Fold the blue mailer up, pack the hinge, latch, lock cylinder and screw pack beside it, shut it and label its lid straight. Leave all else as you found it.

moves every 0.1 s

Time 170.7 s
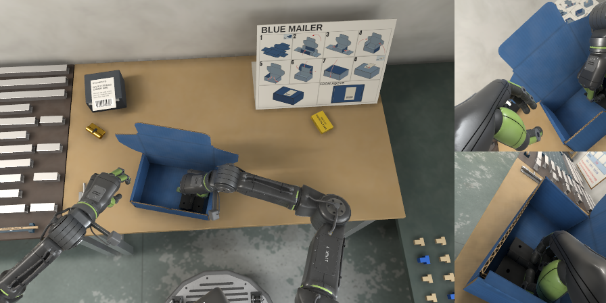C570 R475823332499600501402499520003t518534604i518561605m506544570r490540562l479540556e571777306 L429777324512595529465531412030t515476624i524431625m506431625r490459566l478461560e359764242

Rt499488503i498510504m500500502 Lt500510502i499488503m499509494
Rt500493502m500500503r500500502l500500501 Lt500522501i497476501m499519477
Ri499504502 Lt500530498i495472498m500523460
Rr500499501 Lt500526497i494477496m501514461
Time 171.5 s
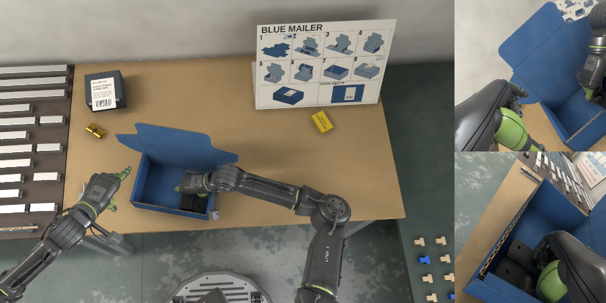C570 R475823332499600501402499519017t517524607i517569608m506543574r490540566l479539560e571777306 L429777324512595529465531412071t515512623i515396624m506456575r490459566l478461560e359764242

Lt500498501i500501501m500500499
R501493499t500502500 L495502499499505502500t500485501i500512501
R501479499i500500501 L486508500498511503500t500488501
R501465499500500499500i500499500 L480511500497515504500t500489500i500513495
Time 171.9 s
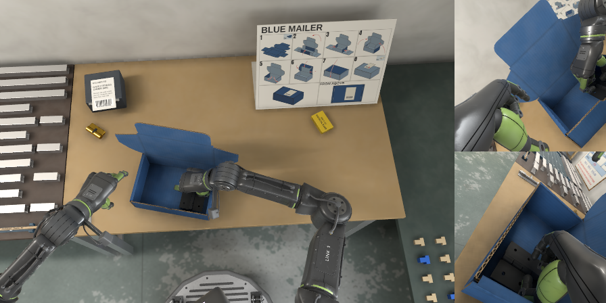C570 R475817333499600500402499520016t517526607i517569609m506543574r490540566l479539560e571775306 L424780324512596525454528415052t515500624i515408625m506456574r490459566l478461560e358762238

R501458498i500498499 L479511499497516504500t500493495i500512487
R505456498500501500500 L479511500497516504500t500489488i501512483
R512456499500503501500 L479511501497516505500t501489483i501510488
R522462499501507502500e522480495 L479511500497517505500t501490487i501510495
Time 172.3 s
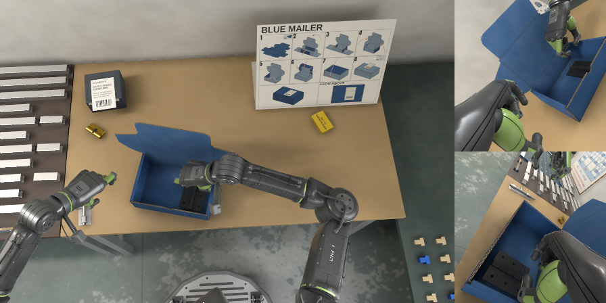C570 R478798332499600501403499523015t517526607i517568608m506543574r490540566l479539560e572766308 L415785324511598517433520428030t516486610i516424608m506456574r490459566l478461560e358759235

R533470498502511503500 L480511500498517504500t501488493i501510499
R543476497503515504500 L480511500498517504500t501490498i501505500
R551482496504517505500 L480512500497517505500t501492500i500502500
R554486497504518506500 L480512500497517505500t500498499i501505498m500500499r500500499l501499499
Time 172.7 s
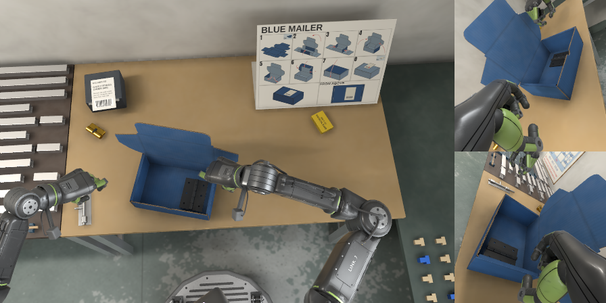C570 R497789331493599507411490545015t517526607i517568608m506543574r490540566l479539560e591761299 L405791324509599511416514447015t517474607i517432608m506456574r490459566l478461560e359763238

R555487497504519506500 L480511500497517505500t500502500i500503500m499500500r500501500l501500500
R555487497504520506500 L479511500497516505500t500499500m500500501
R554487496503519505500 L479512500497516505500t500498499i500502500m500500501
R554486496504519505500e536489450 L481512499497516505500t501490496i502509496m500500497r500500497l500500498
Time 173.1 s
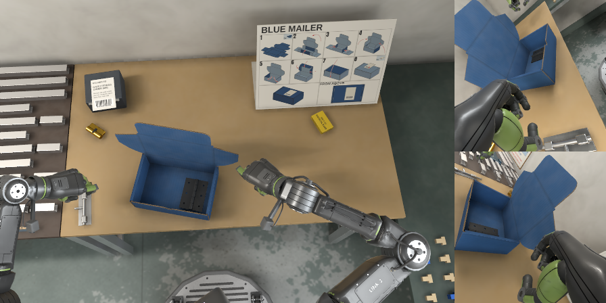C570 R521783331487598517429479568015t517526607i517568608m506543574r490540566l479539560e610760280 L396797324505600505405506470012t517473606i518436607m506456574r490460566l479461560e361769246

R554486497504519506500 L482512499497515505500t500498499i500503499m500500499r500500499l500500499
R554486497504519506500 L484512500497512504500t500501501i499496501m500500501l500500501
R554487497504519505500 L488512500498509503500r500500501l500500501
R540490497503513503500 L493513499499506502500
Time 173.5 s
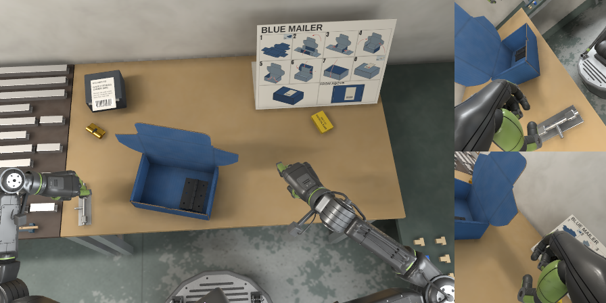C570 R545777330486595527453469583015t517526607i517568608m506543574r490540566l479539560e623756255 L389803324501600501401501486011t517472606i517434607m506456574r490460566l478461559e363772252

R517495498501506501500 L497513499499503501500i500499501
R503499500 L498514500
L499514501
L500510501
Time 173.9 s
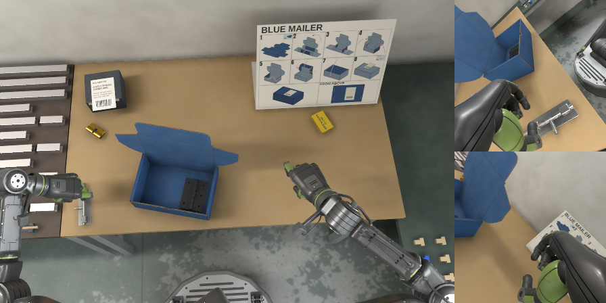C570 R546777330486595528456469584015t517526607i517568608m506543574r490540566l479539560e624755251 L388809324501600500401500488012t517472606i518434608m506456574r490460566l478461559e364773253

hold
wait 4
R501500500
L501499499
hold
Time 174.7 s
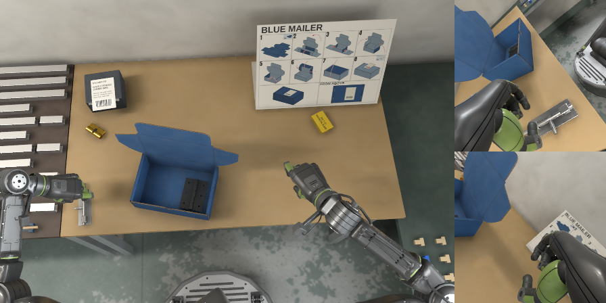C570 R547777330486595527455469584015t517526607i517568608m506543574r490540566l479539560e624755251 L388809324500600500401500488012t517472606i518434608m506456574r490460566l478461559e364774252

hold
L500500500
L501509501500501500500
L502518502
L502521502
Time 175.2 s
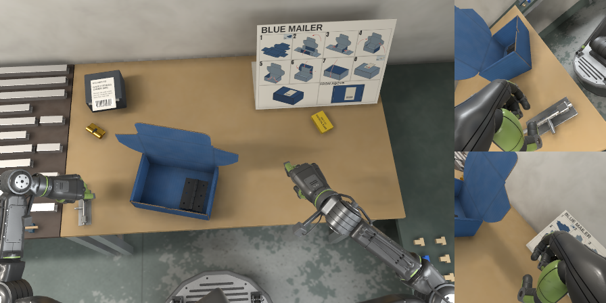C570 R547777330486595527455469584015t517526607i517568608m506543574r490540566l479539560e624755251 L389813325500600500401500489012t517472606i518434608m506456574r490460566l478461559e365775253

L502520501
L501518501
L500516500
L500512500
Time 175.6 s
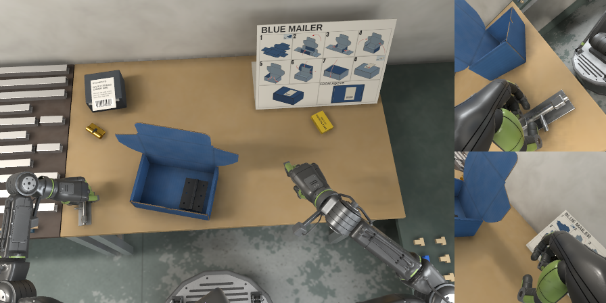C570 R547777330486595527455469584015t517526607i517568608m506543574r490540566l479539560e624755251 L389822325501600500401500489012t517472606i518434608m506456574r490460566l478461559e365778253

L501509499
L501505499
L500502499500501501500
hold
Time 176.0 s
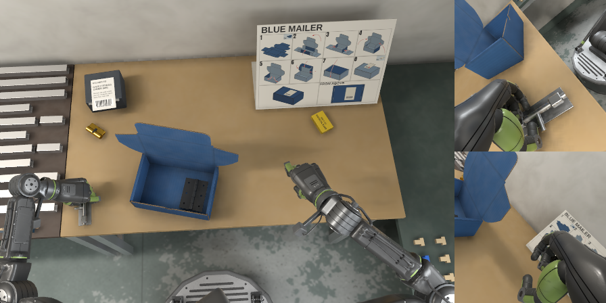C570 R547777330486595528456469584015t517526607i517568608m506543574r490540566l479539560e624755251 L389824325500600500401500489012t517472606i518434607m506456574r490460566l478461559e366779253

L500502499500500500500t500500501
hold
Lt500495500i500504501
hold
